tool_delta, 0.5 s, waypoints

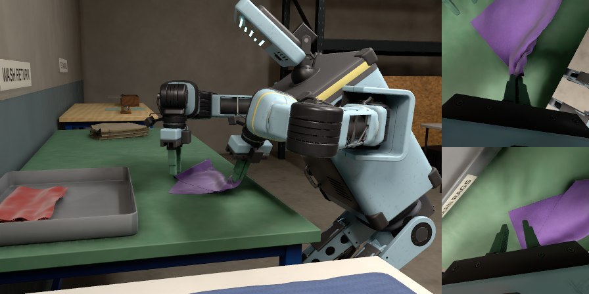R -129 270 1210, 0 100 0, 21 0 98, 30. L 48 280 1165, -29 90 32, 86 10 51, 3. Base. Camera 339, 0 17 99, 100 -1 0

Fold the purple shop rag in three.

R498498516500500497500 L500500500500500500499
